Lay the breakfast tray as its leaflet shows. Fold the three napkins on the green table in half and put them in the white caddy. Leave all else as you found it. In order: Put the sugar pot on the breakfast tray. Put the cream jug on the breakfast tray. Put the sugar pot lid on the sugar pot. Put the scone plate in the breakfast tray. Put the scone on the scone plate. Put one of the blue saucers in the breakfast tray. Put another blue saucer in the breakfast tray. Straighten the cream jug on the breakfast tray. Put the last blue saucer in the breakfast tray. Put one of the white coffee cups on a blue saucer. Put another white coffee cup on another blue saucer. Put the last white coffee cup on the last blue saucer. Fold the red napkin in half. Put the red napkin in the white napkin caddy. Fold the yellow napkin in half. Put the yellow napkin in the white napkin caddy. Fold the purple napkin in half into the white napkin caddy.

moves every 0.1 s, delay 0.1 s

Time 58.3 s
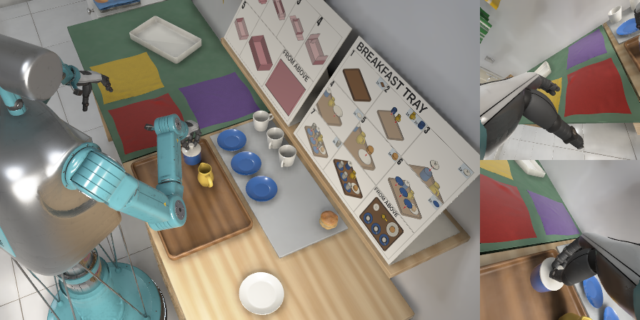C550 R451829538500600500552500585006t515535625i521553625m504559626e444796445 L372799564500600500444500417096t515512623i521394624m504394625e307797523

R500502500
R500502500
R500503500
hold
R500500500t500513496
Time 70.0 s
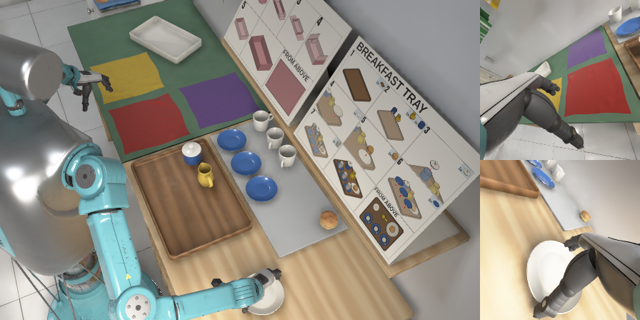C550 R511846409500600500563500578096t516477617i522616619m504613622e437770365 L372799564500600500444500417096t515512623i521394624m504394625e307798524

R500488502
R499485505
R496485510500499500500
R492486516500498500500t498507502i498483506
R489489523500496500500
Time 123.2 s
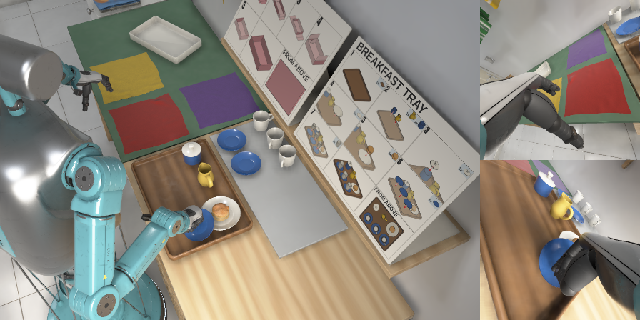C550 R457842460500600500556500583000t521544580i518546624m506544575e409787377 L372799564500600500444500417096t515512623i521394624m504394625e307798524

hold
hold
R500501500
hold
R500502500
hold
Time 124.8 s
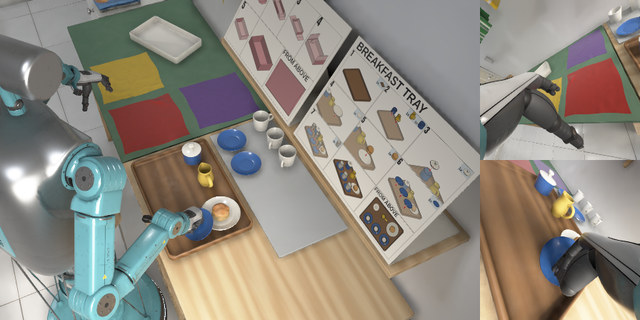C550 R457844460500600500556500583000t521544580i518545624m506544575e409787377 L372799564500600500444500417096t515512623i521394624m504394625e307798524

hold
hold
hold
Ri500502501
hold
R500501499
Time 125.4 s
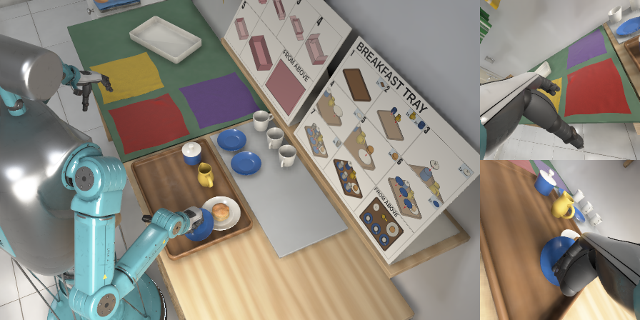C550 R457844460500600500556500583000t521544580i518546624m506544575e409787377 L372799564500600500444500417096t515512623i521394624m504394625e307798524

R500502499i499502501
R500503499
Ri499503501
R499502499
R498502499i499504501
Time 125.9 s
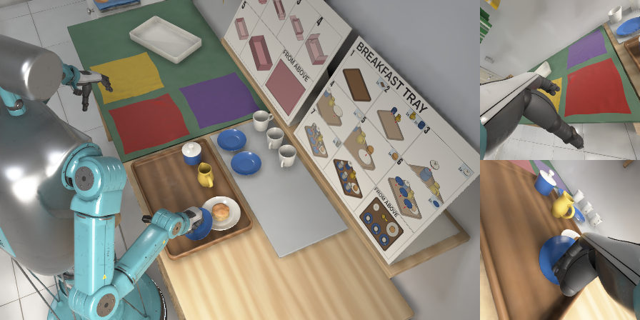C550 R457844460500600501556499583000t521544580i518546624m506544575e409787377 L372799564500600500444500417096t515512623i521394624m504394625e307798524

R497502499i499504501
R496502499i499504501
R494501499i499505501
R493501498
R493501498
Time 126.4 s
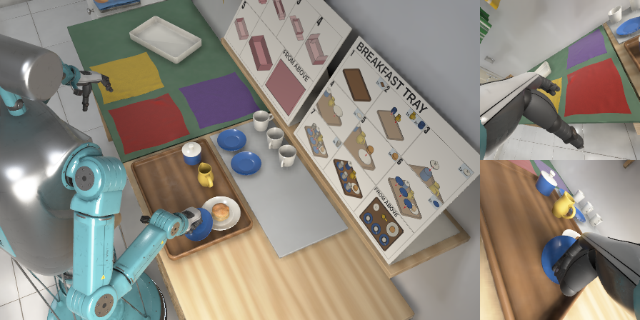C550 R456844459500600500556500583000t521544580i517547624m506544575e407787377 L372799564500600500444500417096t515512623i521394624m504394625e307798524

R492501498
R492501498
R493500497
R493500497
R493501498
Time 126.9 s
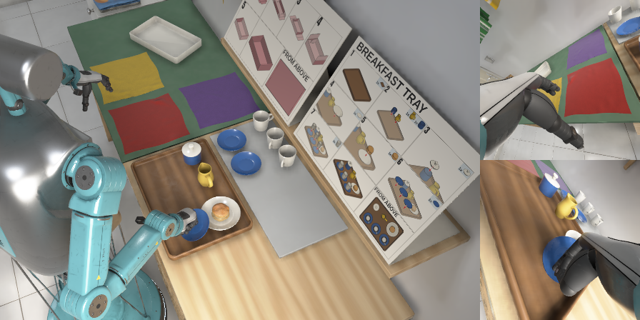C550 R453844458500600500556500583000t521544580i517549625m506544575e404785376 L372799564500600500444500417096t515512623i521394624m504394625e307798524

R493501498
R493500498
R493500498
R493500498
R493501498i499502500
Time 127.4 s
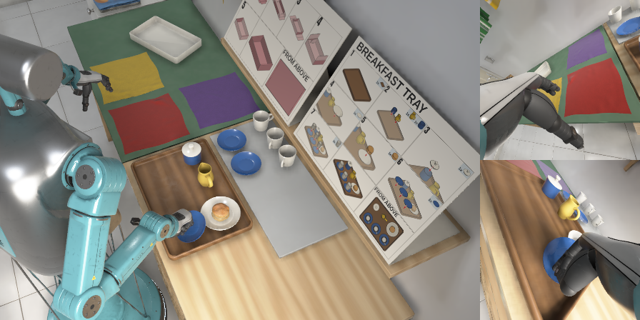C550 R449844457500600500556500583000t521544580i517549625m506544575e401784375 L372799564500600500444500417096t515512623i521394624m504394625e307798524

R493501498
R493500498
R494500498
R494500498
R495501499
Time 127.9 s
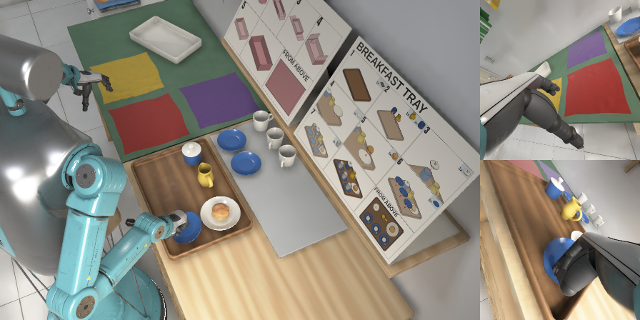C550 R446844456500600500556500583000t521544580i517548625m506544575e397782374 L372799564500600500444500417096t515512623i521394624m504394625e307798524

R496500499
Ri499503500
hold
hold
hold
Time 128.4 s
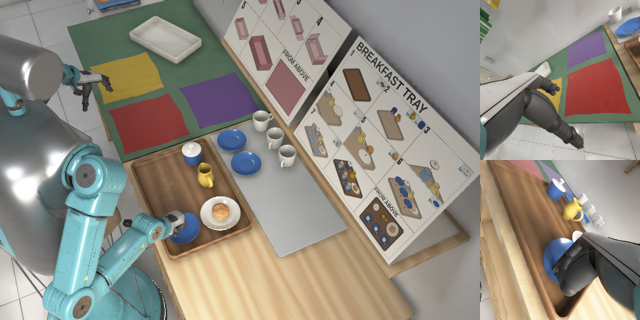C550 R444843456500600500556500583000t521544580i517548624m506544575e396781374 L372799564500600500444500417096t515512623i521394624m504394625e307798524

R499501500i499504500
R499502499
R498502499i499505501
R498501499
R497500498i499505501
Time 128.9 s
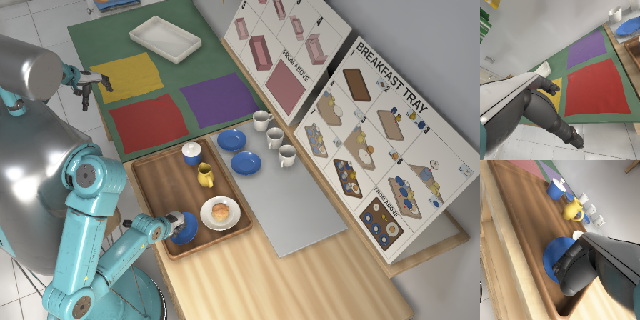C550 R444844456500600500556500583000t521544580i517549625m506544575e396781374 L372799564500600500444500417096t515512623i521394624m504394625e307798524

R496500498
R496501498
R497501498i499504500
R497501498
R497501498
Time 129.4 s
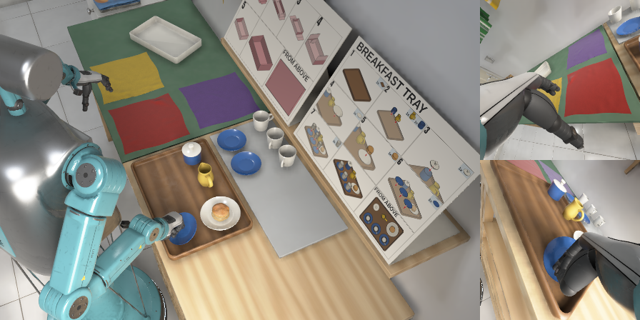C550 R442844455500600500556500583000t521544580i517551625m506544575e394780373 L372799564500600500444500417096t515512623i521394624m504394625e307798524

hold
hold
R500500500
Ri500502500
R499499499i500502500e505498496
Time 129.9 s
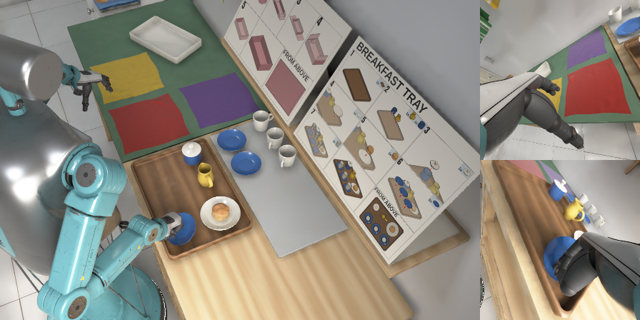C550 R442844454500600500556500583000t521544580i517551625m506544575e394779373 L372799564500600500444500417096t515512623i521394624m504394625e307798524

R499498499i500502500e508497494
R500498500e509498494
R500497500e508498495
R500497500e508498496
R501496501e506499498
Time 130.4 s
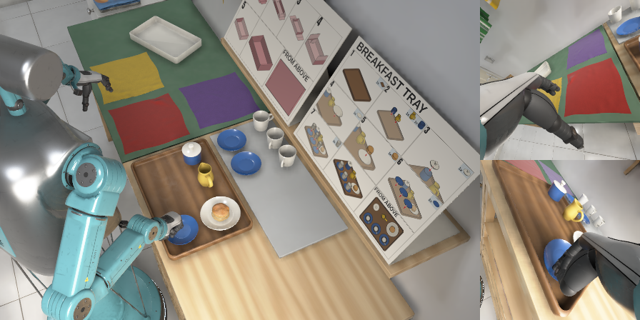C550 R442843454500600500556500583000t521544580i517550625m506544575e397778371 L372799564500600500444500417096t515512623i521394624m504394625e307798524

R502495502i499504500e505501500
R505492504i499502500
R507490506i500499500
R509488507
R509488507
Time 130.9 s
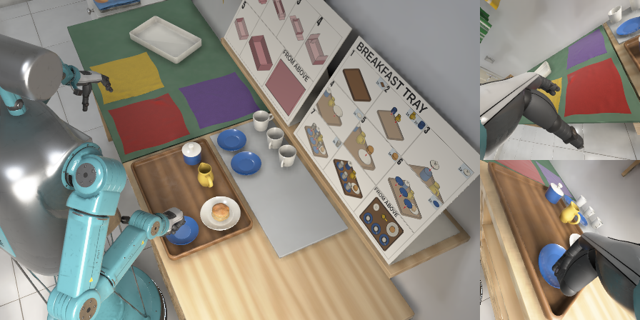C550 R443839456500600500556500583000t521544580i517548624m506544575e400779370 L372799564500600500444500417096t515512623i521394624m504394625e307798524

R507490506
R505493504
R503496502
hold
hold
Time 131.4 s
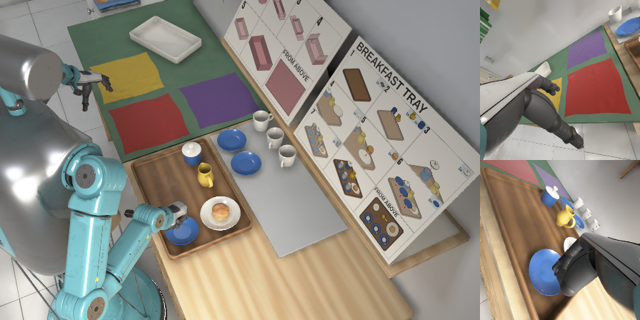C550 R446835458500600500556500583000t521544580i517548625m506544575e404782372 L372799564500600500444500417096t515512623i521394624m504394625e307798524

hold
R503499502
R508497505
R516495510500499500500
R522493514500498500500
R529492517500498500500
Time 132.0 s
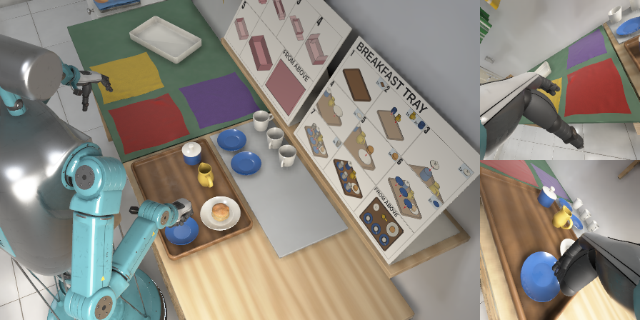C550 R451833461500600500556500583000t521544580i517548625m506544575e408784373 L372799564500600500444500417096t515512623i521394624m504394625e307798524

R533491519499498500500
R535492521499498500500
R536493522500498500500
R537495522500498500500
R537497521499498501500
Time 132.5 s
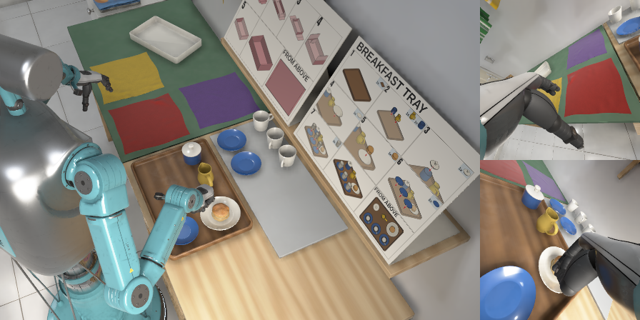C550 R468829472500600499552501585000t521544580i517548625m506544575e428791383 L372799564500600500444500417096t515512623i521394624m504394625e307798524

R536498521499498501500
R536498521499498500500
R535498522499497500500
R534498523
R530499526499498500500
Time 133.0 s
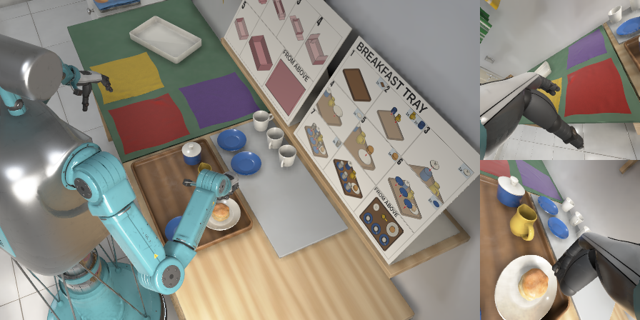C550 R485828482499600497549503587000t521544580i517548625m506544575e446792397 L372799564500600500444500417096t515512623i521394624m504394625e307798524

R525499530499497500500
R519500535499497501500
R515501538499497501500
R511502540499497500500
R509502540499497500500
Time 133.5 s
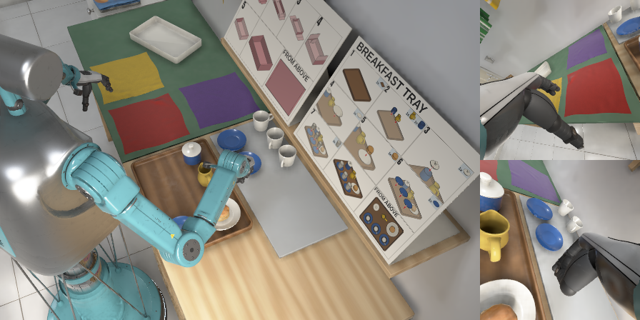C550 R498829500497600494544506589000t521544580i517548625m506544575e458791415 L372799564500600500444500417096t515512623i521394624m504394625e307798524

R504503541499498500500
R501505540499498500500
R497506536
R495505530
R496504522500500500500
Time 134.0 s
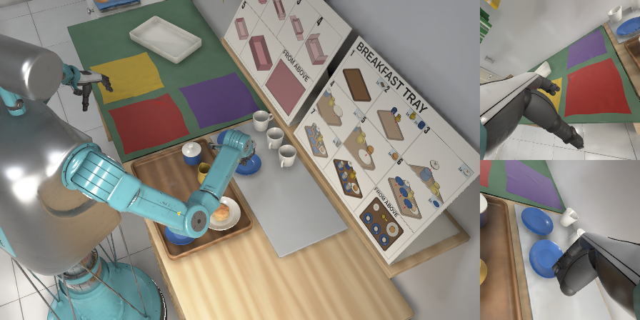C550 R499831518497600492541509591000t521544580i517548625m506544575e461789436 L372799564500600500444500417096t515512623i521394624m504394625e307798524

R497503514
hold
R499500502
hold
R500500500
hold
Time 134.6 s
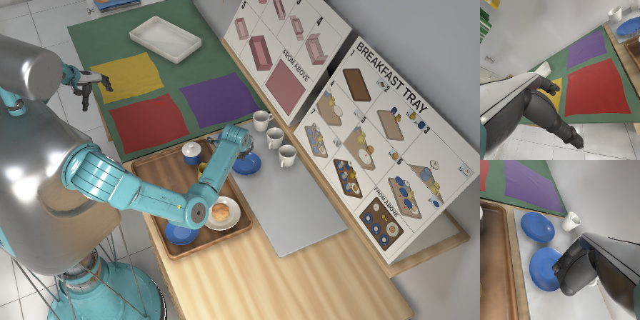C550 R498832525497600492541509591000t521544580i517548625m506544575e460789442 L372799564500600500444500417096t515512623i521394624m504394625e307798524

Rt502504502i500503501m500499501
Rm500501503
Rt502504502
Rt501499504i501503501m499501503
Rt501496506i501503501m499501503
Rt501495506i501503501m499501503
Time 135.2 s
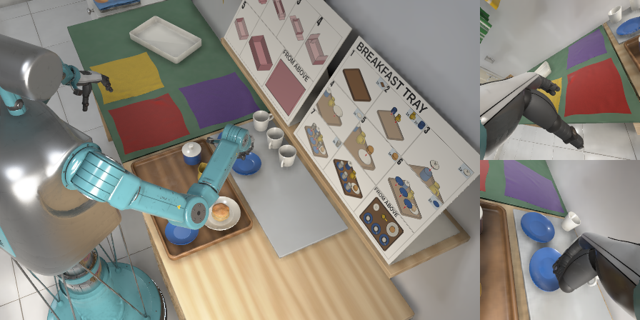C550 R498832525497600492541509591000t523547584i518553626m505544578e460789442 L372799564500600500444500417096t515512623i521394624m504394625e307798524

Rt500496505i501503501m500501503
Rt500497505m500501503
Rt500498504i501503501m500501503
Rt500498504i501503501m500502503
Rt500498504m500502503
Rt500498504i501503501m500502503
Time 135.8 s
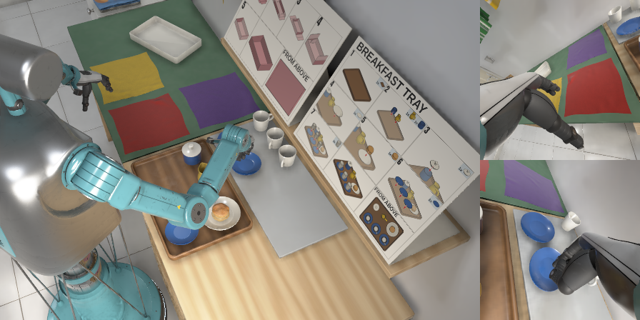C550 R498832525497600492541509591000t524541592i519558627m505546583e460789442 L372799564500600500444500417096t515512623i521394624m504394625e307798524

Rt500498504m500502503
Rt500498504i500502501m500502503
Rt499497507i500509501m500502505
Rt497486520i500519501m500509518
Rt494467526i501532500m500529532
Rt493457519i501533497m499544531
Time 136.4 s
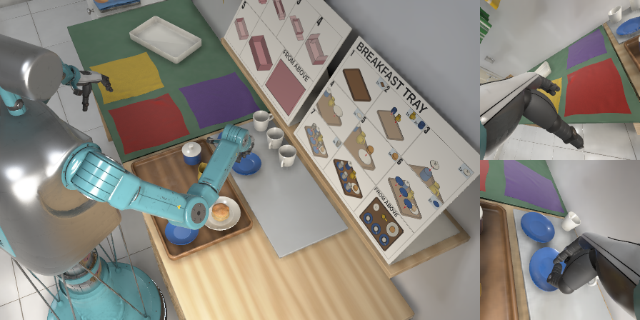C550 R498832525497600492541509591010t523535605i520568629m505551594e460789442 L372799564500600500444500417096t515512623i521394624m504394625e307798524

Rt495466507m499542518
Rt497481498i500514496m499529505
Rt499491498m500516501
Rm500508500
hold
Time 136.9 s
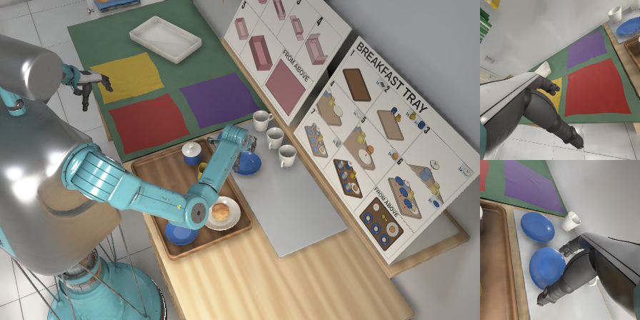C550 R498832525497600492541509591096t516490624i521602626m504603626e460789442 L372799564500600500444500417096t515512623i521394624m504394625e307798524

Rt503500500i501503499m500506499
Rt502501500m500506498
Rt502502500m500506498
Rt501504501i501503499m500506498
Rt501506501m500506498
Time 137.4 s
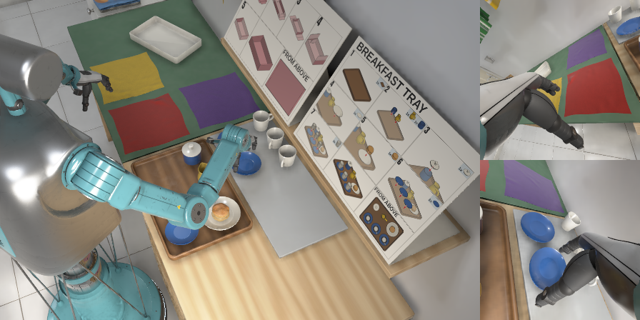C550 R498832525497600492541509591096t518489623i521602625m504612624e460789442 L372799564500600500444500417096t515512623i521394624m504394625e307798524

Rt501507501m500506498
Rm500506498
Rt500506501m500506498
Rt501507500m500505498
Ri500503499m500504498
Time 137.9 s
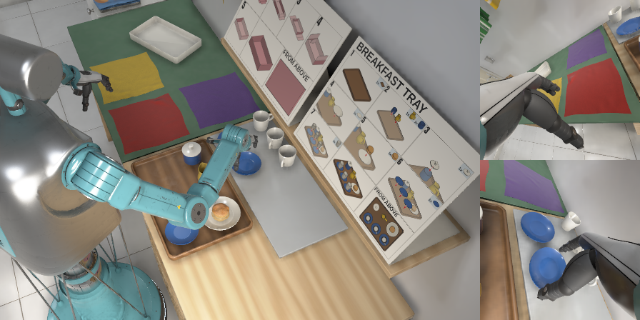C550 R498832525497600492541509591096t519498625i522603625m504622621e460789442 L372799564500600500444500417096t515512623i521394624m504394625e307798524

Rm500503499
Rt500501500
Ri500503499
Rm500501500
R500501500i500503499m500502500
R500503500i500503499
R500505500m500502500
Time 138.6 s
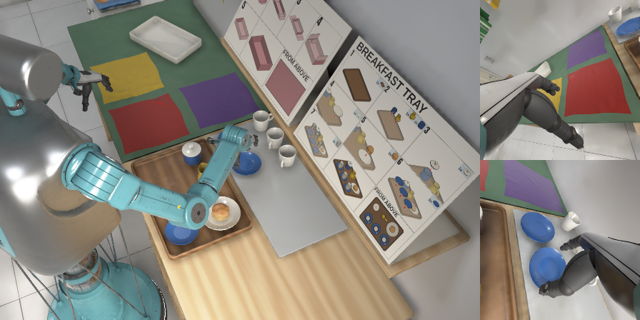C550 R498832525497600492541509591096t519503625i522608624m504628619e460789442 L372799564500600500444500417096t515512623i521394624m504394625e307798524

R500508500500500501500i500502499m500502499
R500509500i500502499m500502499
R500507500t500501500i501503499m500502499
R500504500i501503499
Rt500501500m500501500
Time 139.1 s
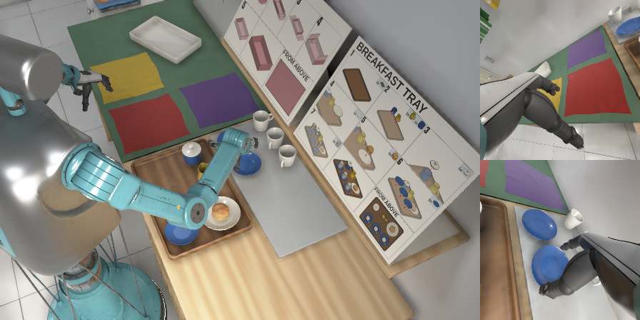C550 R498836525496600492541509591096t519504625i523610623m504631618e459789442 L372799564500600500444500417096t515512623i521394624m504394625e307798524

Rt500501500i500502499m500501500
Ri500502499m500501500
Ri500503499m500502499
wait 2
Ri500502499
Ri500503499
Rt500499500
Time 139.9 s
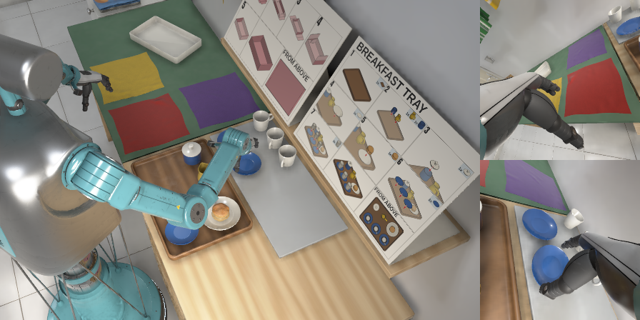C550 R498836525496600492541509591096t519505624i523615620m504633617e459789442 L372799564500600500444500417096t515512623i521394624m504394625e307798524

Ri500502499
Rt500498500
Rt500497499
Rt499496499i500502498
hold
Ri500502499
Rt500498500i500503499
Rt500497500
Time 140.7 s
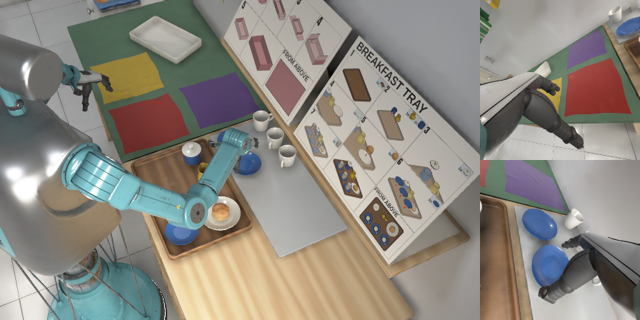C550 R498836525496600492541509591096t519499623i523616620m504633617e459789442 L372799564500600500444500417096t515512623i521394624m504394625e307798524

Rt500497499i500502498
Rt500496499i500503498
Rt499496499i500505497
Ri501505497
Rt500497499i501505496
